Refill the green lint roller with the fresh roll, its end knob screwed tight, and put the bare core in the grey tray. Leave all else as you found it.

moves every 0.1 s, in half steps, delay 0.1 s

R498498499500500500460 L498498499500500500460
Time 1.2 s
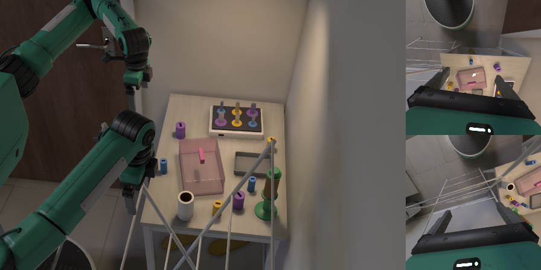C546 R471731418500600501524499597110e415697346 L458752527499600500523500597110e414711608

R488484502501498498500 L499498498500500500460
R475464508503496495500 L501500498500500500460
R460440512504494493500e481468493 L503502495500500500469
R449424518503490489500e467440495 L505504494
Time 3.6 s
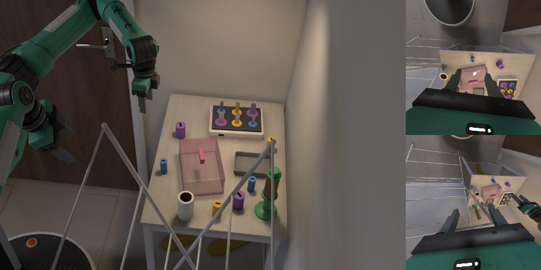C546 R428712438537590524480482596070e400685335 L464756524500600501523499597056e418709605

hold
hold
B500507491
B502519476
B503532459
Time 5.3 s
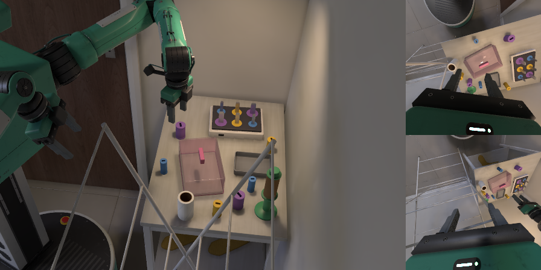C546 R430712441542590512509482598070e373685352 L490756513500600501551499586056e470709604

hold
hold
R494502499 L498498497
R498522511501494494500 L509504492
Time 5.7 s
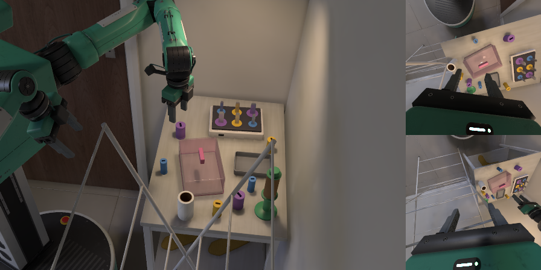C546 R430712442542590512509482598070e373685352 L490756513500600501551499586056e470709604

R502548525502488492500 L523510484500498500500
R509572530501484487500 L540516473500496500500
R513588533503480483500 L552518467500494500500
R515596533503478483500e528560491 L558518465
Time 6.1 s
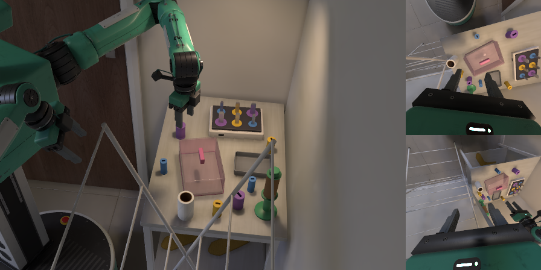C546 R433727448549585518496481598070e378694350 L499760508500600501549500587056e475708598

R517598532504480485500 L561514466499496498500
R520596530503480486500 L564512469499494498500e526490456
R524596528502480484500 L566510472499494498500e525486452
R524596525502482484500 L567508471501494497500e525492452
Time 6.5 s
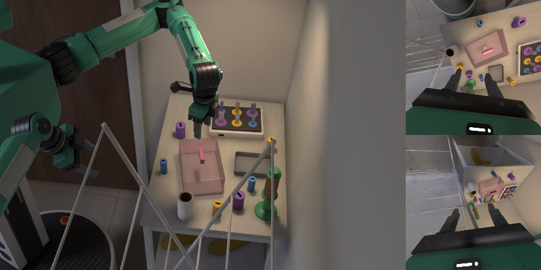C546 R438749454554579528479481596070e385709350 L513763501500600500545500589056e480706589

R526596524504482485500 L569508473501494497500e525498452
R530594523504482485500 L569506473499494498500
R531594525503482486500 L568504476500494500500
R532594526503482486500 L568506476500494500500
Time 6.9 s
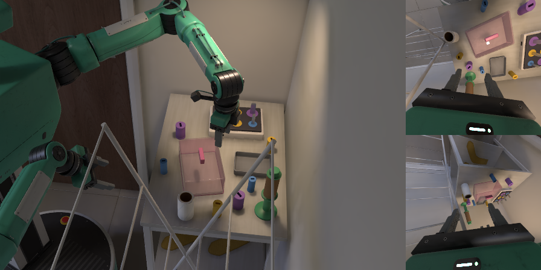C546 R445770460558573537464482592070e389729351 L529765495499600501541500591056e485706578

R534592528502482484500 L568508476499496498500
R535592530503482483500 L568508476499496498500e520500440
R536590531503480483500 L567508474501494497500
R536590536503478483500 L566510472501494497500
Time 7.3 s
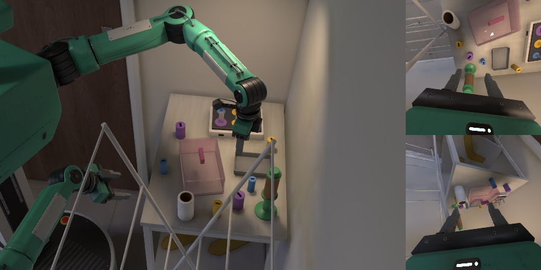C546 R453791467560565547449485585070e390748354 L545767490500600500538500593056e490707566

R536586543502478482500 L565516471499494498500
R535580551502478482500 L563520472
R534572561504476481500e509582545 L559522472501496497500
R530558572503476479500e503594554 L551520472501496497500
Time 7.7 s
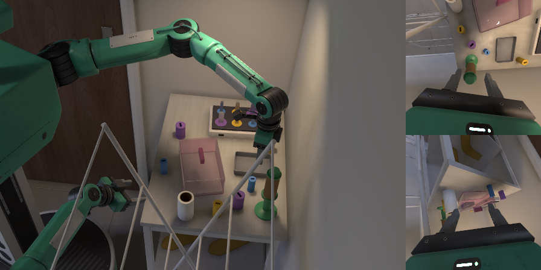C546 R461809478558556559433492574070e393764362 L559772484500600500534500594056e494711551

R523544574504478481500e512572557 L541518475500496500500
R516524562503482483500e519538545 L528512481
R509510545502488489500e514524531 L515510487501498497500
R502500525501494494500e507514517 L505502494
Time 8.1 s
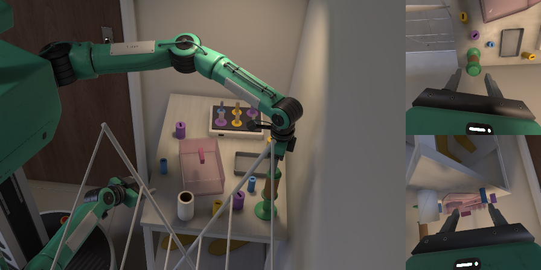C546 R465816492556548568423499564070e395776372 L567776479500600500532500595056e495714540

Re502504506
L496496498500500500500
hold
hold
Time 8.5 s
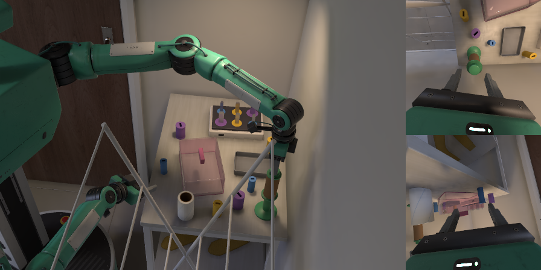C546 R465816493555548568422500563070e395777373 L567776479500600500532500595056e495714539

L496498501
hold
R498496501
hold
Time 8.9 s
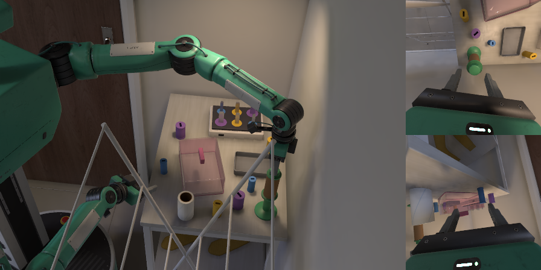C546 R465816493555548568423500563070e395777373 L567776479500600500532500595056e495714539

R500496500
hold
R497498499
hold
L497508502
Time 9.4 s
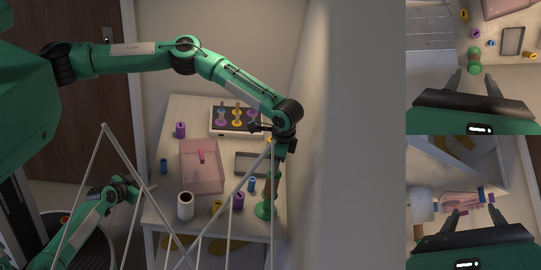C546 R466816493555548568423500563070e396776373 L567776479500600500532500595056e495714539

L496524505
L497534507
L498528504
L496518501
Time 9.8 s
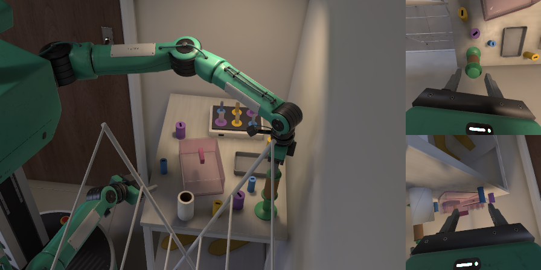C546 R466816493555548568423500563070e396776373 L567782480500600500532500595056e495718540

hold
hold
L497496499500500500460
L497496499500500500460
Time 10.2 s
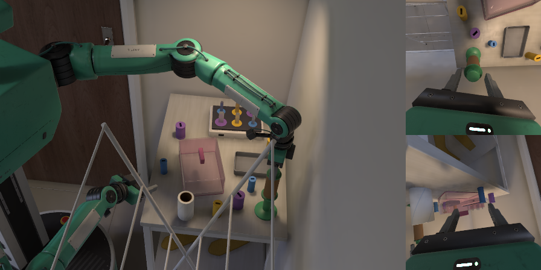C546 R466816493556548568423500563070e396776373 L567784480500600500532500595056e495718540

L497496499500500500460
L497496499500500500469
hold
hold
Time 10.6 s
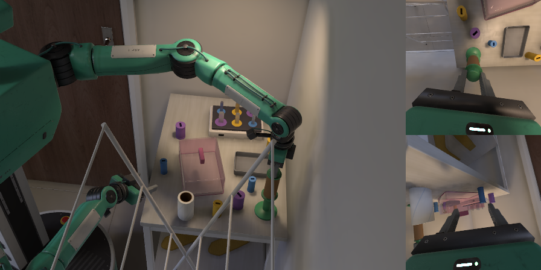C546 R466816493556548568423500563070e396776373 L567784480500600500532500595031e495718540

hold
L496496501
hold
L496494501
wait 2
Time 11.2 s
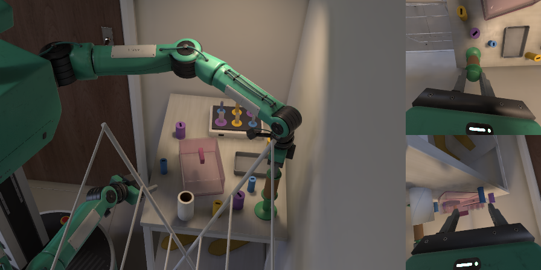C546 R466816493555548568423500563070e396776373 L567784480500600500532500595031e495718540

hold
L494466499499504498500e498484494
L494434502499512498500e496470498
L489406505500534500500e493462500
L482394510500554500500e493458504
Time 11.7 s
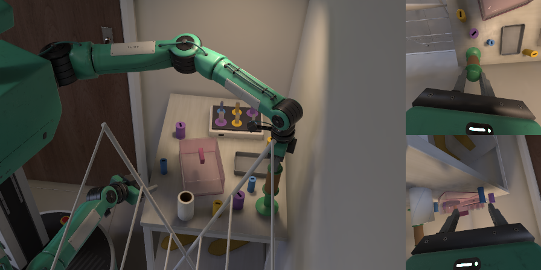C546 R466816493555548568423500563070e396777373 L566772481500600500544500590031e494712542

L474388515500566500500e489454520
L464394522502572499500e488458532
L454402531502576499500e487460545
L443408537500580500500e485466556
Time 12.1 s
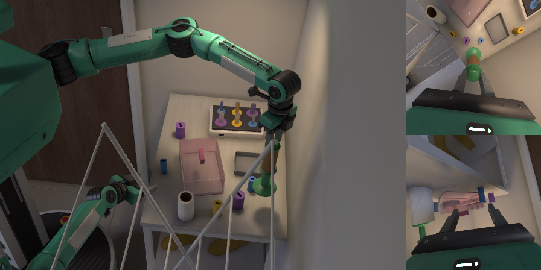C546 R466816493555548568423500563070e396776373 L560749486501600500584499555031e492702551

L434420542500580500500e484474562
L428430544500582500500e480480567
L422442541500584500500e480488567
L416452540501584502500e479496565
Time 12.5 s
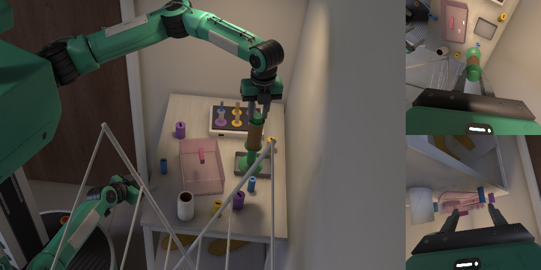C546 R466816493555548568423500563070e396776373 L545734495501600499600499495031e487697568

L411464536501584502500e478502563
L409474533500584500500e478506561
L405484528500584500500e479512558
L402494523501582502500e480514550
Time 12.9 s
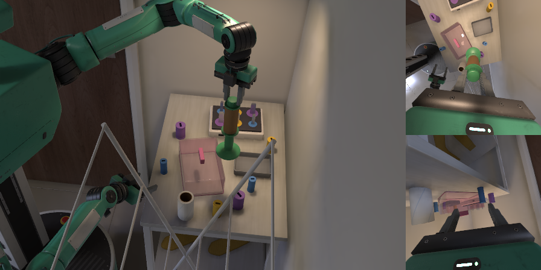C546 R466816493555548568423500563070e396776373 L526729503501600499577499436031e481698582

L402504516501582502500
L401514511500584500500
L402524506500584500500
L403534500501584502500e489518527
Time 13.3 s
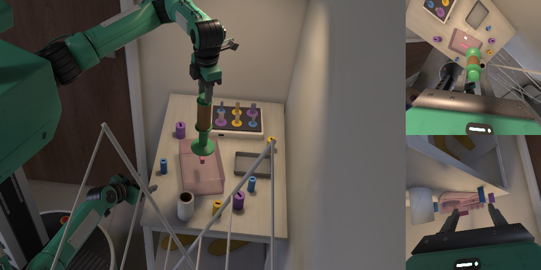C546 R466816493555548568423500563070e396776373 L505732506501600500525499403031e478703592

L405546495501584502500
L411556490500582500500
L417570489500582500500
L424580489501582502500e503526505
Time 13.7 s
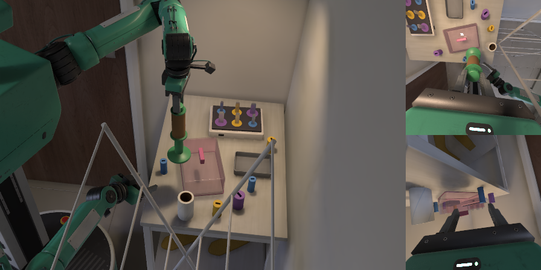C546 R466816493555548568423500563070e396776373 L486745505501600500463500407031e476708596

L436588488501578502500e505526504
L447594490500574500500e506530498
L461600493500570500500e508536497
L475598495500562500500e508536497
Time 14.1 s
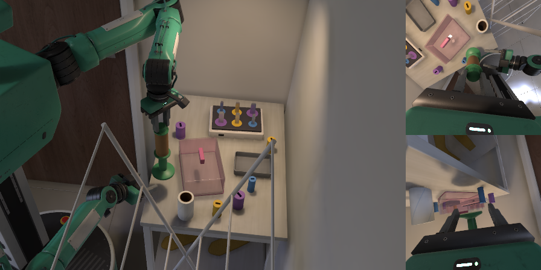C546 R466816493555548568423500563070e396776373 L475766503500600500418500442031e478715596

L486584497500544500500e507532496
L493566497500524500500e505522494
L496544498500510500500
L497526499
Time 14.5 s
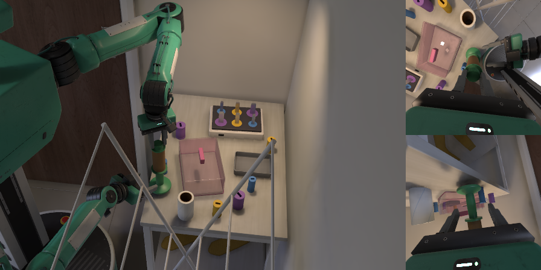C546 R466816493555548568423500563070e396777373 L474782503500600500407500462031e479720595

L497510499
hold
hold
R511508509
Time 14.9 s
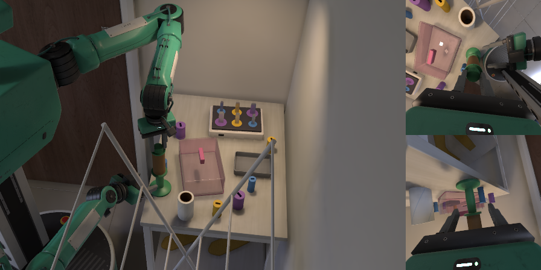C546 R466816493556548568423500563070e396776373 L474783503500600500407500462031e479721595

R525516519
R532524529
R534526535
R531524535
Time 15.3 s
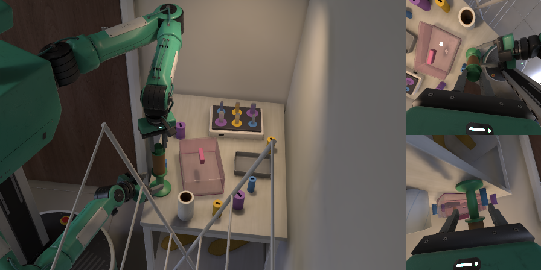C546 R473821499555548568422500563070e401778381 L474783503500600500407500462031e479721595

R523520530
R516514523
R510508515
R503504508
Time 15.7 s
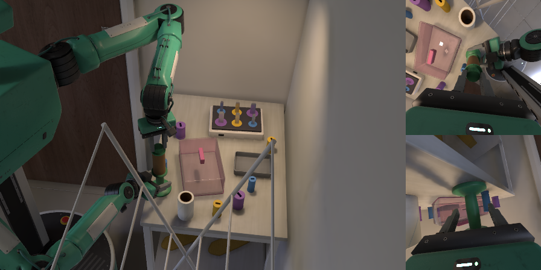C546 R477825505555548568422500563070e404780387 L474783503500600500407500462031e479721595

hold
hold
R497496499500500500460
R497496499500500500460
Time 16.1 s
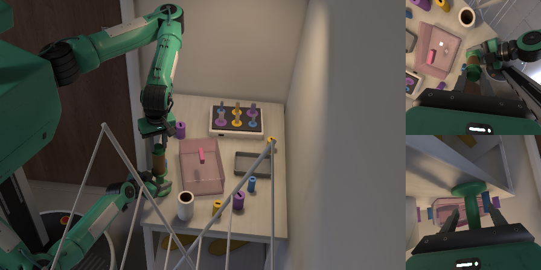C546 R478825505555548568423500563062e404780387 L474783503500600500407500462031e479721595

R497498499499500498460
R497498499499500498460
R497498499 L497498499
hold
R497498499500500500500
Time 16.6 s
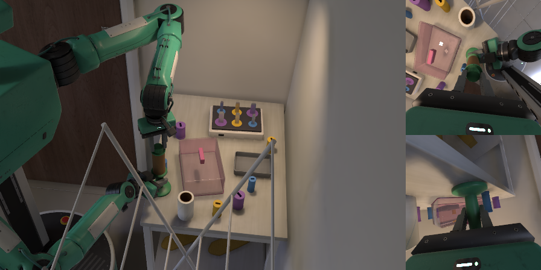C546 R478825505556548568423500563029e404780387 L474783503500600500407500462031e479721595

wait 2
L497498499500478500500
L497498499500454500500
L497498499500428500500
L497498499500408500500e501498502
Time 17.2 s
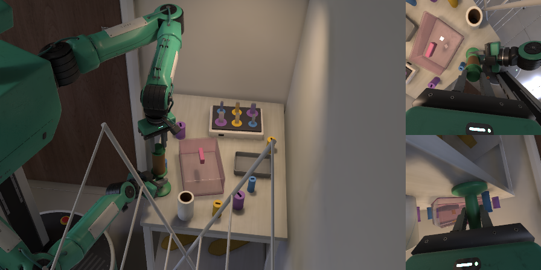C546 R478825505555548568422500563029e404780387 L474783503500600500424500435031e479721595

L497498499500398500500
L497498499500398500500
L497496499500398500500e500498500
L497496499498398501500
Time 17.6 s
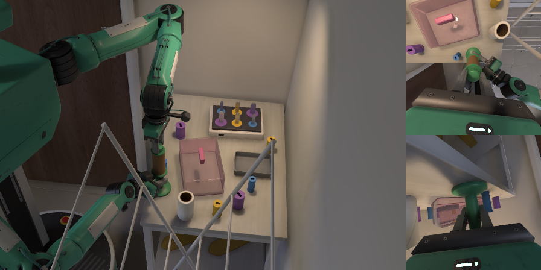C546 R478825505556548568423500563029e404780388 L474783503500600500490500400031e479721595

L496496498498398501500
L498496497499398498500e502498499
L498496497499398498500
L498496497497398499500
